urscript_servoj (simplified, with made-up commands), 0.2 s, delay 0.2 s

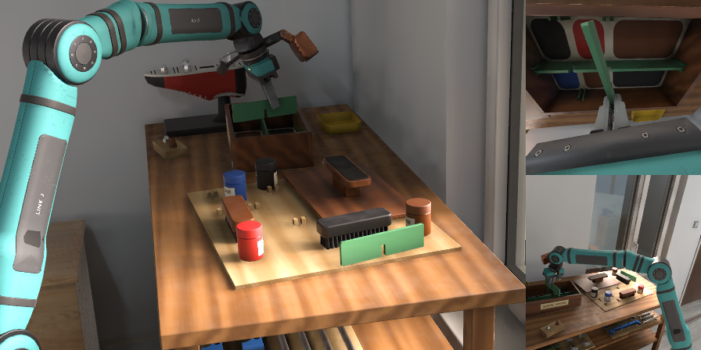R joints -16 22 76 -11 67 39, 913 204 923, 30 -10 -95, 33 94 0, 5. Base. Camera -364 -1482 1472, 56 76 -33, 79 -61 -7
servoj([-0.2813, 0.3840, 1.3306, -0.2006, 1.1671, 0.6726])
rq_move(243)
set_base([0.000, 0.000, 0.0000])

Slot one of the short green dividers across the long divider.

servoj([-0.2907, 0.3995, 1.3487, -0.2575, 1.1864, 0.9167])
rq_move(255)
set_base([0.000, 0.000, 0.0001])
